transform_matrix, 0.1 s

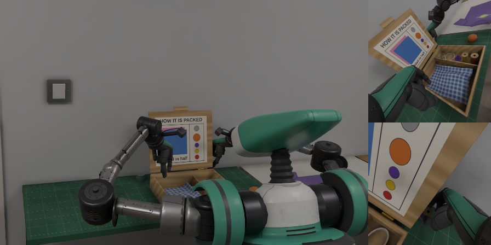R 760 -72 840, 6 22 -97, 98 15 9, 11, tips 15 29 124, 15 66 125, 6 44 69, -10 40 61, -21 40 55. L 541 199 912, -7 -11 -99, -83 56 0, 22, tips 15 -21 124, 15 -73 125, 7 -43 74, -10 -40 66, -21 -39 60. Base. Camera -776 644 1502, 90 -34 -28, -33 -94 8
right matrix: -0.162 0.985 0.060 0.760 0.965 0.146 0.219 -0.072 0.206 0.094 -0.974 0.840; gripper: 0.011; thumb: 0.015 0.029 0.124; index: 0.015 0.066 0.125; middle: 0.006 0.044 0.069; ring: -0.010 0.040 0.061; little: -0.021 0.040 0.055
left matrix: -0.551 -0.832 -0.070 0.541 -0.825 0.555 -0.107 0.199 0.127 -0.001 -0.992 0.912; gripper: 0.022; thumb: 0.015 -0.021 0.124; index: 0.015 -0.073 0.125; middle: 0.007 -0.043 0.074; ring: -0.010 -0.040 0.066; little: -0.021 -0.039 0.060
base: 0.000 0.000 0.000

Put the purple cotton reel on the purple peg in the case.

right matrix: -0.070 0.994 0.081 0.742 0.976 0.052 0.211 -0.081 0.206 0.094 -0.974 0.869; gripper: 0.000; thumb: 0.017 0.045 0.120; index: 0.017 0.053 0.121; middle: 0.006 0.044 0.067; ring: -0.010 0.040 0.059; little: -0.021 0.040 0.053
left matrix: -0.551 -0.832 -0.069 0.541 -0.825 0.555 -0.106 0.199 0.127 -0.001 -0.992 0.912; little: -0.021 -0.040 0.060
